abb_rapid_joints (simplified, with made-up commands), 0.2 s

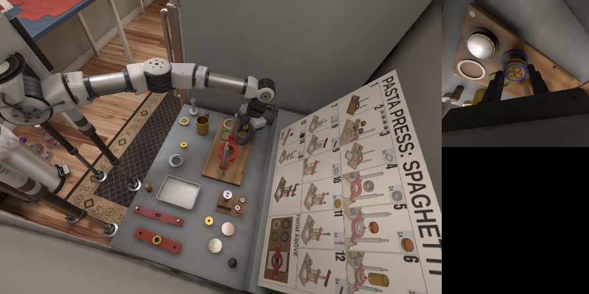R joints -47 87 92 40 83 97 139, 825 284 65, -16 -16 -97, 74 -67 -1, 45. Torso joints 608. Camera 834 -251 753, -10 54 -84, 96 27 6
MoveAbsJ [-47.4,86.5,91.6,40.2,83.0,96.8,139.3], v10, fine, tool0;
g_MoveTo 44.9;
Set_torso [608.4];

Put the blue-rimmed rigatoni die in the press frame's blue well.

MoveAbsJ [-47.5,85.6,91.9,40.3,83.4,96.0,139.3], v80, fine, tool0;
g_MoveTo 30.0;
